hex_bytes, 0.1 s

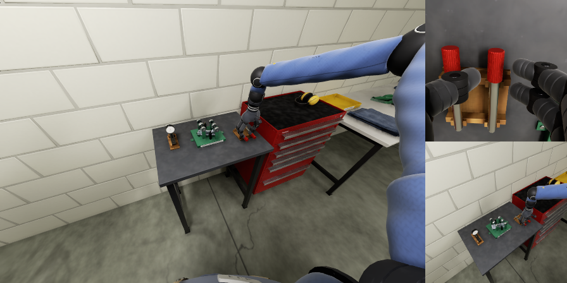R 215 563 716, -3 100 8, -93 0 -36, 34, tips 0 -29 177, 15 27 178, -15 27 179. Camera 1540, 0 66 75, 100 0 0

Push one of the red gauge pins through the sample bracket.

80D804822800800800C76800800800800800800800800800
